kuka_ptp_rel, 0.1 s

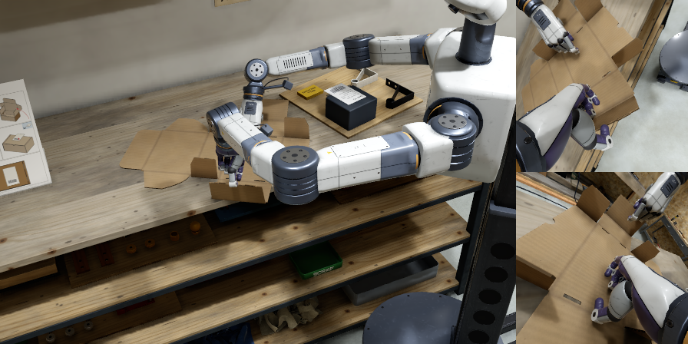R joints 69 25 -74 56 107 -72 -75, 625 -105 -1, 1 1 -100, -12 99 1, 29, tips 15 17 107, 16 79 107, 6 43 74, -10 40 66, -22 39 59. L joints 88 37 -96 82 98 -71 -36, 579 175 65, -7 38 -92, -18 91 38, 27, tips 16 -19 106, 16 -78 108, 6 -44 75, -9 -40 66, -21 -39 60. Torso joints 693. Base. Camera 72 1402 1121, 27 -75 -61, -95 -32 -3

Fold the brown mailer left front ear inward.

R: PTP_REL {A1 0.00, A2 0.16, A3 0.16, A4 -0.19, A5 0.22, A6 -0.22, A7 -0.35}
R: GRIP(28.8)
L: PTP_REL {A1 0.31, A2 2.43, A3 1.60, A4 0.88, A5 3.10, A6 0.71, A7 -2.24}
L: GRIP(26.3)
SET_torso({t1 -1.4})
